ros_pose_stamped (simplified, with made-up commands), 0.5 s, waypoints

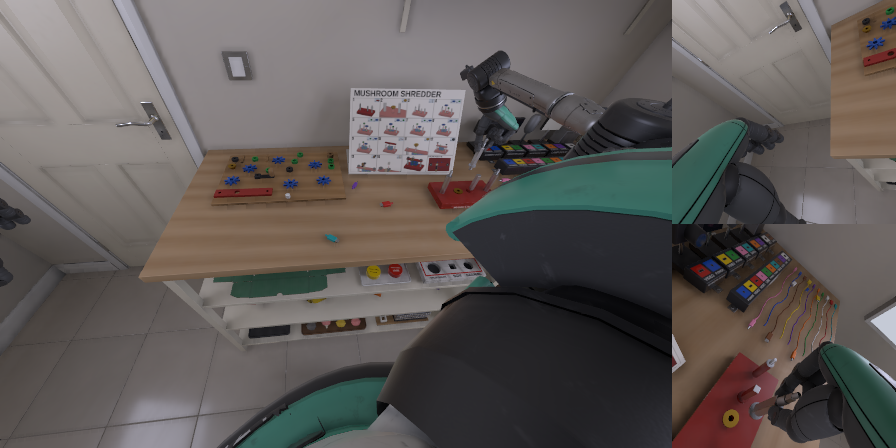R 306 -777 198, 1 1 -100, -50 -86 -2, 1, tips 16 36 125, 17 58 126, 6 45 63, -10 43 55, -22 41 51. L 486 189 279, 0 0 -100, -100 0 0, 96, tips 15 12 123, 21 -106 124, 4 -106 125, -13 -107 122, -28 -104 102. Base. Head -37 46. Camera 79 -49 528, 53 -42 -74, -60 -80 2
right_pose: {position: {x: 0.3064, y: -0.7768, z: 0.1975}, orientation: {x: -0.965, y: 0.261, z: -0.001, w: 0.008}}
right_gripper: {position: 0.0005}
right_thumb: {thumb_x: 0.0160, thumb_y: 0.0359, thumb_z: 0.1246}
right_index: {index_x: 0.0165, index_y: 0.0576, index_z: 0.1257}
right_middle: {middle_x: 0.0064, middle_y: 0.0452, middle_z: 0.0625}
right_ring: {ring_x: -0.0100, ring_y: 0.0434, ring_z: 0.0555}
right_little: {little_x: -0.0218, little_y: 0.0413, little_z: 0.0510}
left_pose: {position: {x: 0.4862, y: 0.1889, z: 0.2791}, orientation: {x: 0.707, y: -0.707, z: 0.000, w: 0.000}}
left_gripper: {position: 0.0960}
left_thumb: {thumb_x: 0.0150, thumb_y: 0.0120, thumb_z: 0.1231}
left_index: {index_x: 0.0211, index_y: -0.1056, index_z: 0.1242}
left_middle: {middle_x: 0.0040, middle_y: -0.1062, middle_z: 0.1253}
left_ring: {ring_x: -0.0126, ring_y: -0.1069, ring_z: 0.1215}
left_little: {little_x: -0.0281, little_y: -0.1044, little_z: 0.1022}
base: {forward: 0.0000, left: 0.0000, turn_left: 0.000}
head: {pan: -0.647, tilt: 0.802}

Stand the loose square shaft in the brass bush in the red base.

right_pose: {position: {x: 0.3067, y: -0.7791, z: 0.1602}, orientation: {x: -0.971, y: 0.237, z: -0.001, w: 0.002}}
right_gripper: {position: 0.0000}
right_thumb: {thumb_x: 0.0182, thumb_y: 0.0494, thumb_z: 0.1203}
right_index: {index_x: 0.0181, index_y: 0.0443, index_z: 0.1207}
right_middle: {middle_x: 0.0064, middle_y: 0.0452, middle_z: 0.0624}
right_ring: {ring_x: -0.0102, ring_y: 0.0437, ring_z: 0.0552}
right_little: {little_x: -0.0212, little_y: 0.0408, little_z: 0.0515}
left_pose: {position: {x: 0.4860, y: 0.1890, z: 0.2792}, orientation: {x: 0.707, y: -0.707, z: 0.000, w: 0.000}}
base: {forward: -0.0001, left: 0.0000, turn_left: 0.000}
head: {pan: -0.649, tilt: 0.800}
